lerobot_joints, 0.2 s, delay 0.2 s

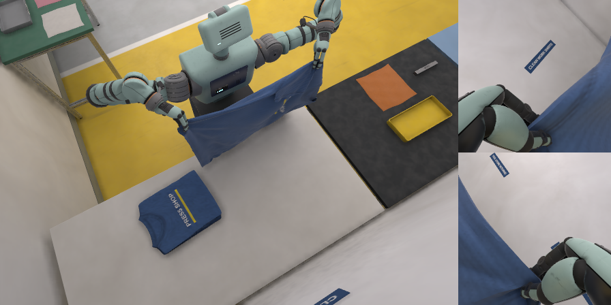R joints 125 130 -66 136 139 -68 30, 310 -280 1310, 46 14 -87, 73 49 47, 0, tips 10 31 105, 18 39 104, 3 39 105. L joints 17 91 54 129 138 -89 51, 311 262 1308, 38 -26 -89, -74 49 -46, 0, tips 13 -29 105, 18 -41 105, 4 -40 106. Torso joints 261. Base. Camera 727 -314 2051, -33 15 -93, 47 88 -3
{"right_j1.pos": 124.6, "right_j2.pos": 129.9, "right_j3.pos": -65.8, "right_j4.pos": 136.3, "right_j5.pos": 138.5, "right_j6.pos": -67.8, "right_j7.pos": 30.2, "right_grip.pos": 0, "right_thumb_x.pos": 9.7, "right_thumb_y.pos": 31.2, "right_thumb_z.pos": 105.0, "right_index_x.pos": 18.0, "right_index_y.pos": 38.5, "right_index_z.pos": 104.2, "right_middle_x.pos": 3.0, "right_middle_y.pos": 39.4, "right_middle_z.pos": 105.0, "left_j1.pos": 16.6, "left_j2.pos": 91.2, "left_j3.pos": 53.7, "left_j4.pos": 129.4, "left_j5.pos": 138.2, "left_j6.pos": -88.5, "left_j7.pos": 50.8, "left_grip.pos": 0, "left_thumb_x.pos": 12.9, "left_thumb_y.pos": -28.9, "left_thumb_z.pos": 105.4, "left_index_x.pos": 18.0, "left_index_y.pos": -41.4, "left_index_z.pos": 105.3, "left_middle_x.pos": 3.7, "left_middle_y.pos": -39.9, "left_middle_z.pos": 106.2, "t1.pos": 260.7, "forward.pos": 0.0, "left.pos": 0.0, "turn_left.pos": 0.0}

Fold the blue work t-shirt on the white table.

{"right_j1.pos": 118.2, "right_j2.pos": 123.7, "right_j3.pos": -70.4, "right_j4.pos": 134.4, "right_j5.pos": 124.6, "right_j6.pos": -58.0, "right_j7.pos": 30.8, "right_grip.pos": 0, "right_thumb_x.pos": 17.1, "right_thumb_y.pos": 64.7, "right_thumb_z.pos": 87.7, "right_index_x.pos": 13.9, "right_index_y.pos": 18.8, "right_index_z.pos": 92.4, "right_middle_x.pos": 4.9, "right_middle_y.pos": 28.7, "right_middle_z.pos": 98.5, "left_j1.pos": 17.1, "left_j2.pos": 94.1, "left_j3.pos": 40.9, "left_j4.pos": 127.2, "left_j5.pos": 126.5, "left_j6.pos": -76.3, "left_j7.pos": 44.4, "left_grip.pos": 0, "left_thumb_x.pos": 16.8, "left_thumb_y.pos": -63.6, "left_thumb_z.pos": 87.5, "left_index_x.pos": 15.3, "left_index_y.pos": -20.4, "left_index_z.pos": 93.6, "left_middle_x.pos": 5.2, "left_middle_y.pos": -27.9, "left_middle_z.pos": 98.4, "t1.pos": 260.9, "forward.pos": 0.0, "left.pos": 0.0, "turn_left.pos": 0.0}
